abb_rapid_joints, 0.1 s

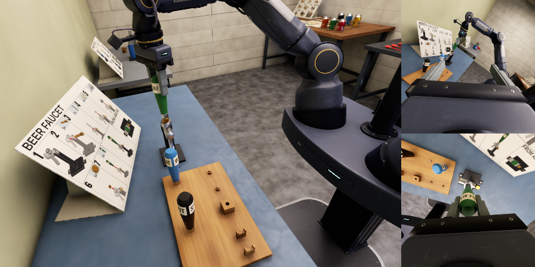R joints 19 41 43 66 135 -90 -4, 560 -250 1074, 0 0 -100, 41 -91 0, 35. L joints -31 -9 -69 119 54 91 81, 321 232 1192, 32 -95 -7, -84 -31 44, 110. Torso joints 531. Base. Camera 610 324 1320, -21 -78 -59, -95 31 -7
T_ROB_R: MoveAbsJ [19.4,40.5,42.6,65.5,134.9,-90.0,-4.3], vmax, fine, tool0;
T_ROB_R: g_MoveTo 35.0;
T_ROB_L: MoveAbsJ [-31.1,-9.3,-68.8,118.8,54.1,91.5,81.0], vmax, fine, tool0;
T_ROB_L: g_MoveTo 110.0;
Set_torso [530.7];
Set_base [0.0,0.0,0.0];

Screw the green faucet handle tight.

T_ROB_R: MoveAbsJ [16.7,39.8,37.5,64.8,137.6,-89.0,22.6], vmax, fine, tool0;
T_ROB_R: g_MoveTo 29.1;
T_ROB_L: MoveAbsJ [-31.1,-9.3,-68.8,118.8,54.2,91.5,81.0], vmax, fine, tool0;
Set_base [0.2,0.0,0.0];
